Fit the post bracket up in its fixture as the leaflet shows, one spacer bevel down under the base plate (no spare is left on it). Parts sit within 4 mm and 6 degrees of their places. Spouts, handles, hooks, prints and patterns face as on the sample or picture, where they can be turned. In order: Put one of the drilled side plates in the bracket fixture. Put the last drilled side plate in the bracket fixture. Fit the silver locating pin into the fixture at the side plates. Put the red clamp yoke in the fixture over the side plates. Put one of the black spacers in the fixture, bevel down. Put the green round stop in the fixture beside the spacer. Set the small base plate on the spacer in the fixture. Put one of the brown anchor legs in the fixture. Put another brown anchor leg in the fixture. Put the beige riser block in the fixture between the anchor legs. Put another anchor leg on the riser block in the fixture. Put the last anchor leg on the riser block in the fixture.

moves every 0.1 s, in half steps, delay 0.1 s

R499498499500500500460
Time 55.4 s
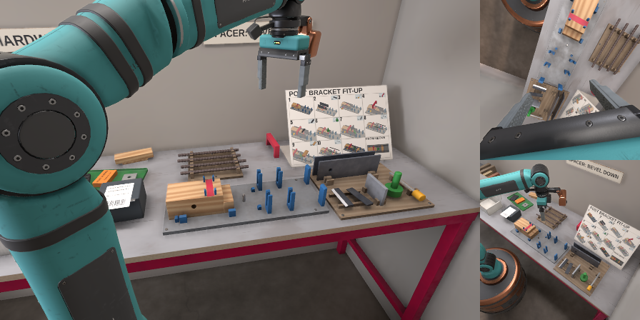C529 R528548415500600500429500570110

R505506503501502499460
R518518511502506496460
R540540523503514492460
R562564536506520489460
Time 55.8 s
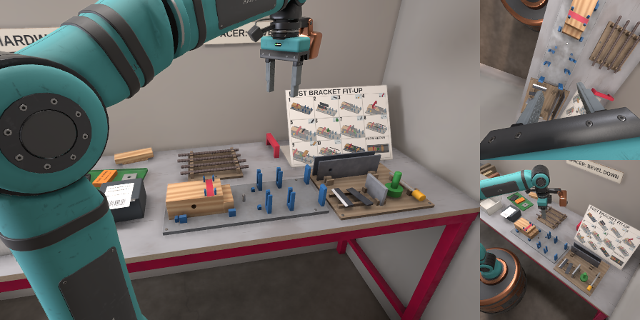C529 R531551418502600501432501573033

R578582545508526485470
R588590550509528484500
R590592553510528481500
R592594555510530481500
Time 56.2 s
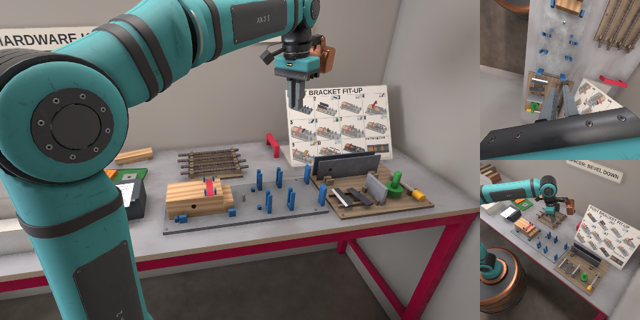C529 R545566426511599505444503583013

R592594555511530479500
R592596555510530481500
R592594555510530481500
R593594553510530481500
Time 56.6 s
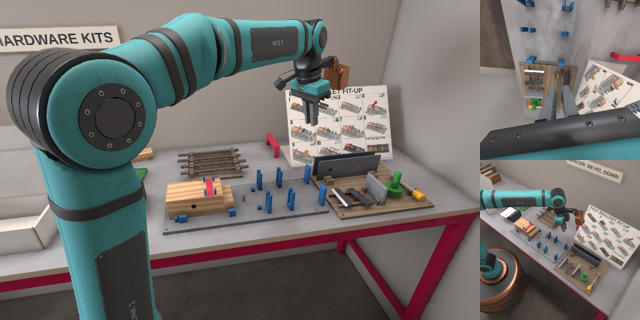C529 R560581435522597507459503591013

R593594553511530479500
R593592553511530479500
R589590552510528481500
R584584549509526484500
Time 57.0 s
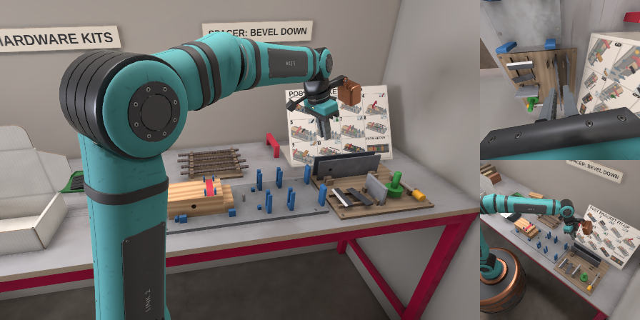C529 R573595443532594507473502596013

R567570539506522486500
R551550530506516489500
R532530517503510492500
hold
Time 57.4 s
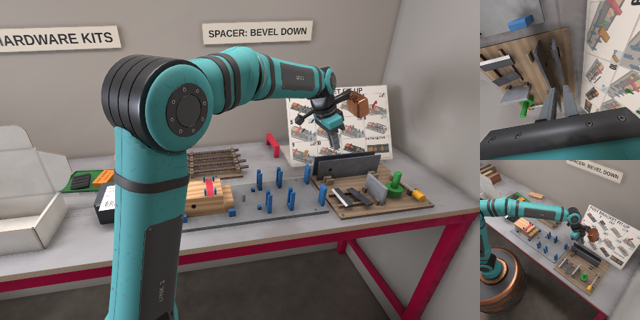C529 R583605448539592506483500599013

hold
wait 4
R497496497
hold
hold
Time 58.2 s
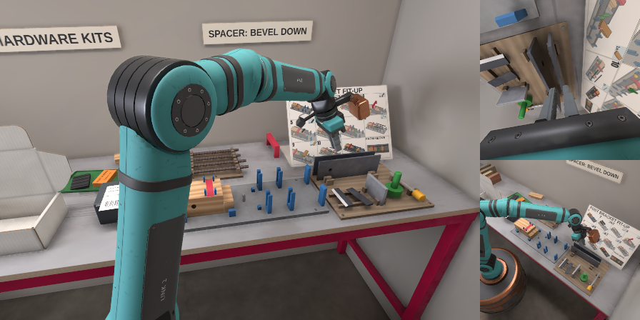C529 R584605449540592506484500599013

hold
R501496499
R514500501
R530504503
R553514509
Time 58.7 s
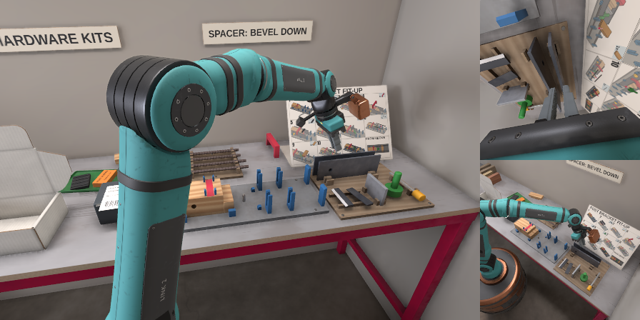C529 R585605449540592506484500599013

R573520513
R580528514
R573534513
R553542509
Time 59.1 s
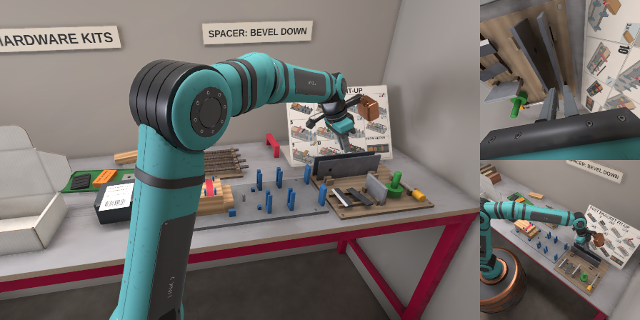C529 R596609451539592506484500599013

R532546503501500499500
R517542501
R508534500
hold
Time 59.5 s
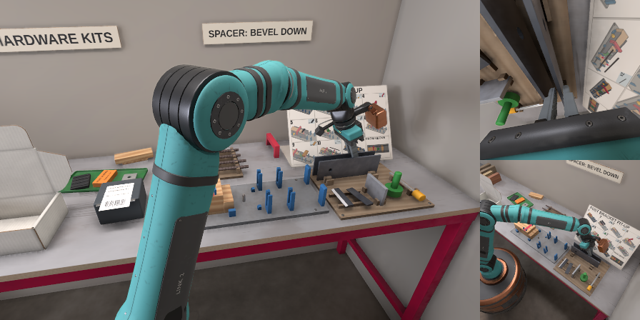C529 R601616452540592507484500599013

R501510499
hold
hold
hold
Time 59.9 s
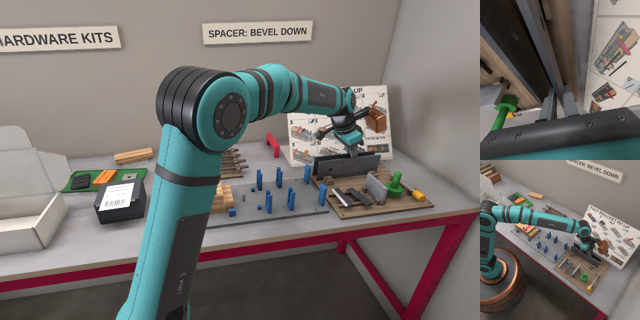C529 R602619452540591507484500599013

R499496499500500500487
hold
hold
hold
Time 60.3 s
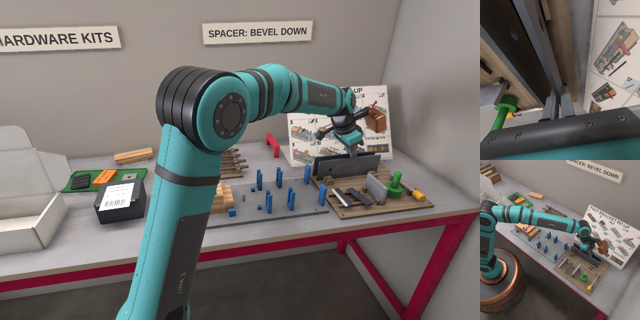C529 R602619452540591507484500599006

R499490499
R499478499
R499460499
R497440497
R497432497
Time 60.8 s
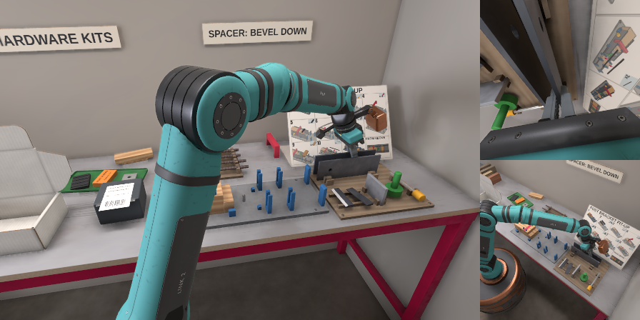C529 R602615452540591507484500599006

R497438497
R499452499
hold
hold
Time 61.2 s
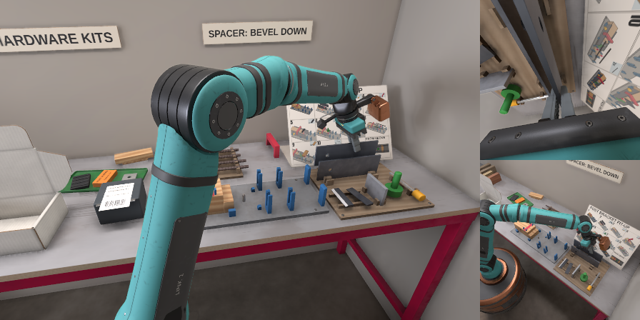C529 R602608452540591507484500599006

hold
hold
R481486493
R460480488
R428468479
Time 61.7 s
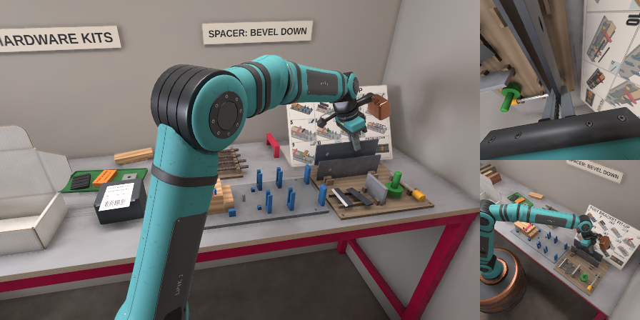C529 R600607452540591507484500599006

R401458470500500503500
R381452466
R372450464
R369454461
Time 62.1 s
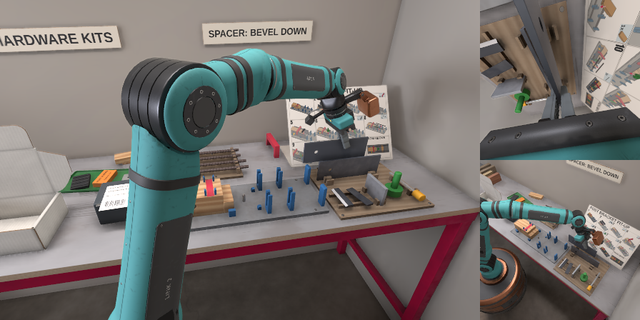C529 R583601447540591507484500599006

R366460461
R365466460
R363472461
R363478461
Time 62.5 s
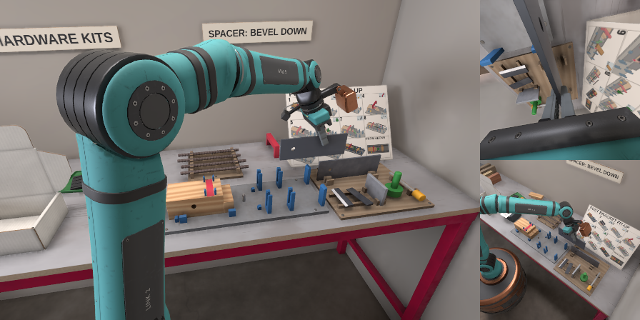C529 R565596442540591507484500599006

R363486461
R363490461
R362492460
R362494460
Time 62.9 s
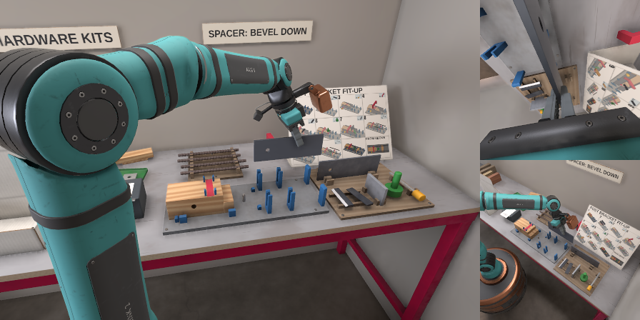C529 R543595436540591507484500599006

R362494460
R362494460
R363496461
R362500460
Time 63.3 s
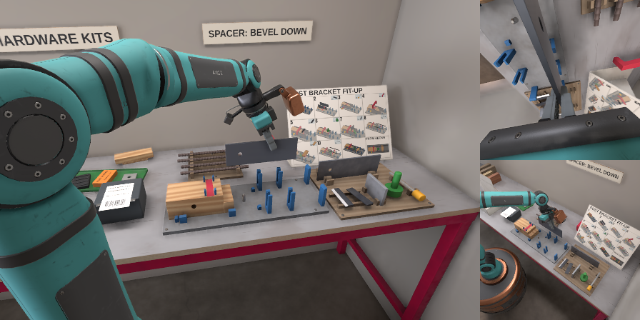C529 R522595430540591507484500599006

R366506461
R373512463
R387516467
R409516474
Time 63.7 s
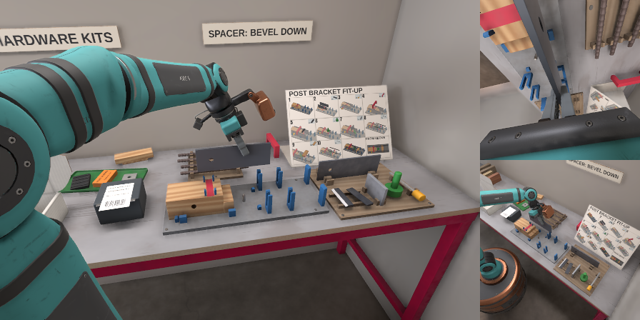C529 R501596424540591507484500599006

R436512479
R462506488
hold
hold
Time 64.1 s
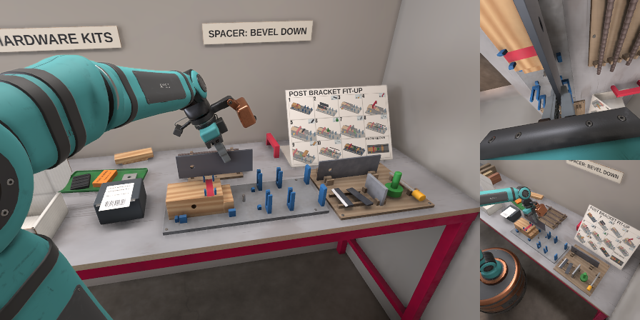C529 R491599421540591507484500599006

hold
hold
R497508500
R497524500
R499542499
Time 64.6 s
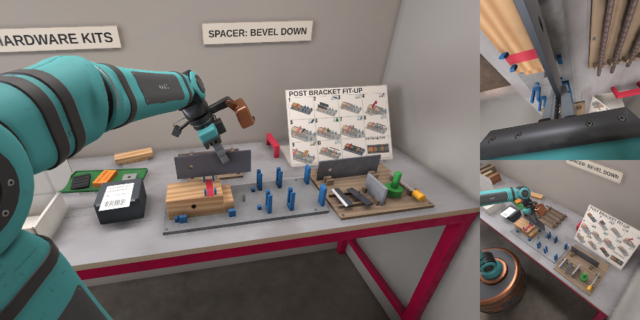C529 R490600421540592507484500599006

R499552496
R497554494
R497552494
R497544497
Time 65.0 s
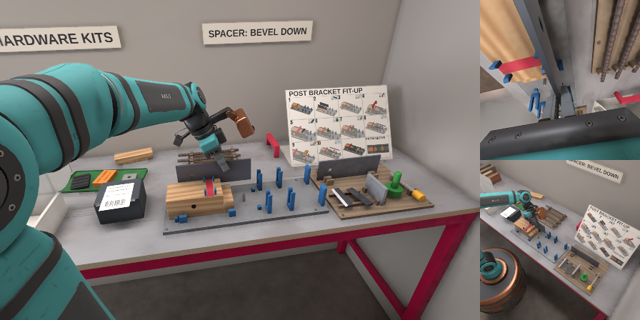C529 R490610421540591507484500599006

R497536497
R497530497
R497524497
R499514496
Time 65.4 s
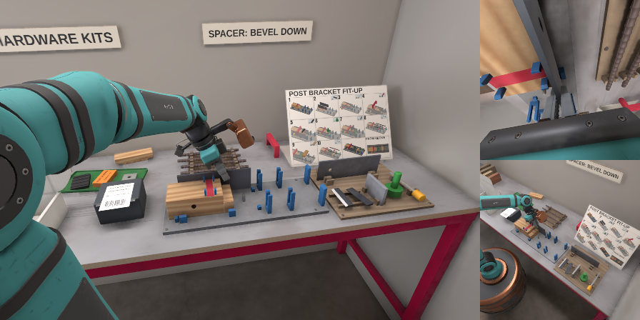C529 R490617421540592507484500599006

R499504499
hold
hold
R500498497500500500510
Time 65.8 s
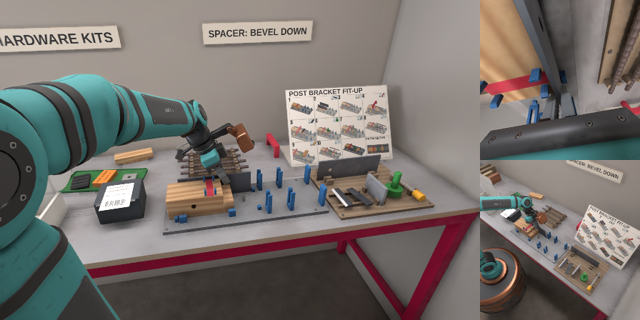C529 R490618421540592507484500599006

R500498497500500500507
hold
R499500499
hold
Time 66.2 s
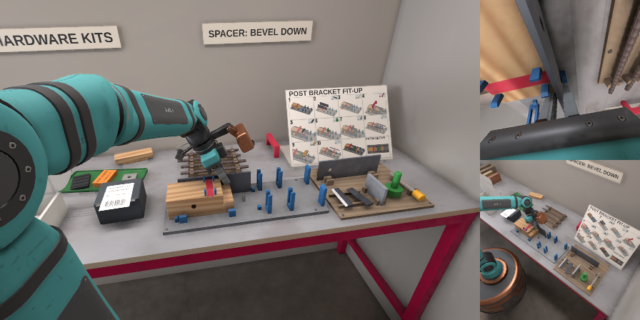C529 R490618421540592506484500599013

hold
hold
hold
hold
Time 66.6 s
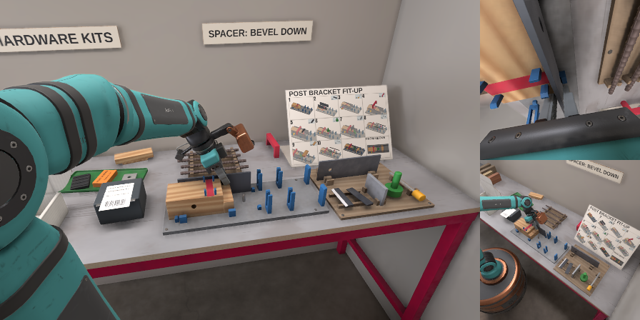C529 R490618421540592506484500599013

R495478497
R492458497
R499438499
R511436501
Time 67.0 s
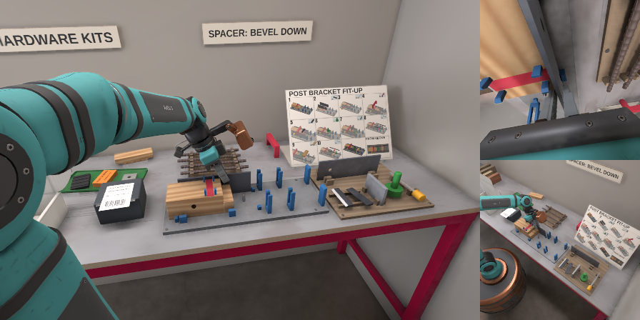C529 R490612420540592507484500599013

R545450508
R578466516
R612482523
R632490527500500500509
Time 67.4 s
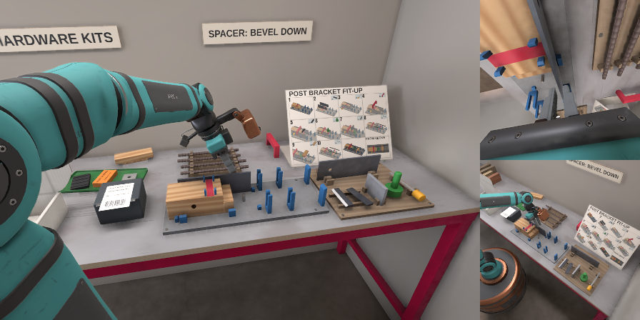C529 R499607423539592506484500599013

R643494528
R650496530
R650496530
R650496530501498499500
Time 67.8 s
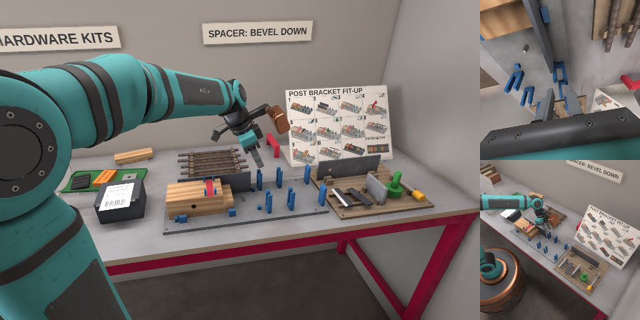C529 R523607428539592506484500599022

R650494530
R650494530
R650494530
R650496530
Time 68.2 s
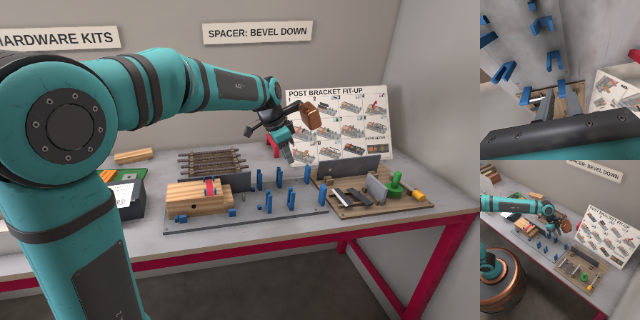C529 R546606433538592507483500598022

R650496530
R650496530
R641496529
R629496527
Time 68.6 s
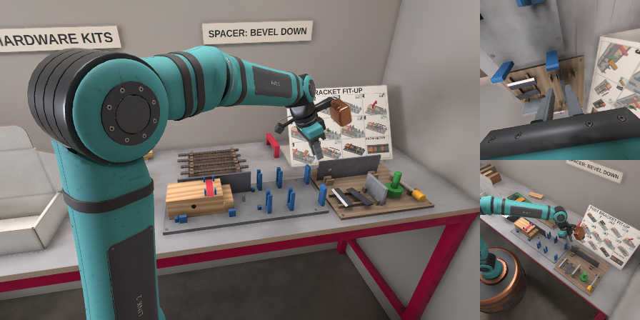C529 R573606439538592507483500599022

R602496521
R574496514
R542496508500498500500
hold
